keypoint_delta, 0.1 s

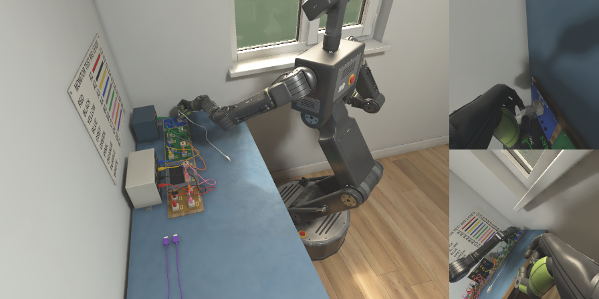R 261 769 1337, -69 9 -72, -72 1 69, 9, tips 18 30 106, 18 64 108, 7 44 74, -10 40 66, -21 39 60. L -343 846 1327, -84 50 -19, 20 -3 -98, 4, tips 18 -33 106, 18 -59 108, 6 -46 62, -10 -44 56, -23 -42 51. Base. Camera 898, -6 65 76, 100 9 0

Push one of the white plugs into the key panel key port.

R500500500503500497497500503i500500500m500500500r500500500l500500500 L500500500499500504501500496t500489495i502511493m500500500r500500500l500500500 B500500500
